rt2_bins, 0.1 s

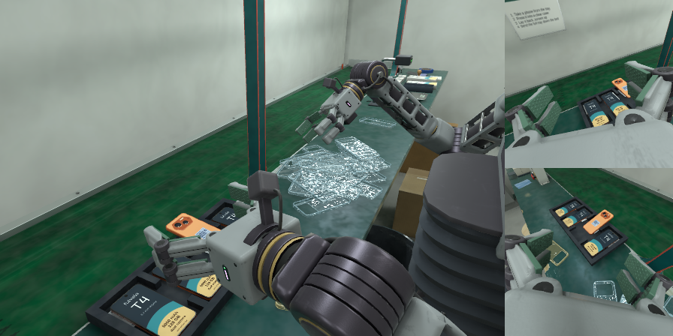R 516 -87 247, 39 70 -59, 68 -65 -33, 112. L 460 431 314, 94 -30 -17, -29 -95 9, 112. Camera 202 712 565, 47 -77 -43, -86 -52 -2

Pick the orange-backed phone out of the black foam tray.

0 134 139 125 121 136 121 0 128 128 128 128 128 128 0
